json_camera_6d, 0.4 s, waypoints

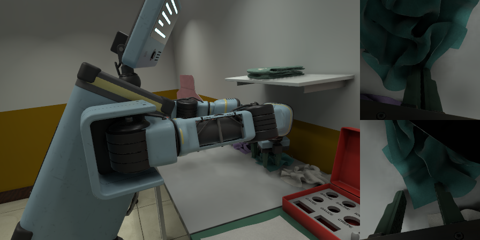R 384 184 958, 7 91 41, 99 -10 5, 42. L 358 167 1085, 10 97 24, -90 19 -39, 2. Base. Camera 466, -10 -97 -24
{"right": {"position": [0.384, 0.184, 0.958], "rotation": [-0.083, -0.407, 0.910, 0.994, -0.100, 0.046], "gripper": 0.042}, "left": {"position": [0.358, 0.167, 1.085], "rotation": [0.416, 0.175, -0.892, -0.904, 0.186, -0.385], "gripper": 0.002}, "base": [0.000, 0.000, 0.000]}

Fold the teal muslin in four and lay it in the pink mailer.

{"right": {"position": [0.384, 0.180, 0.959], "rotation": [-0.107, -0.305, 0.946, 0.991, -0.112, 0.075], "gripper": 0.042}, "left": {"position": [0.358, 0.170, 1.085], "rotation": [0.417, 0.174, -0.892, -0.904, 0.185, -0.386], "gripper": 0.003}, "base": [0.000, 0.000, 0.000]}
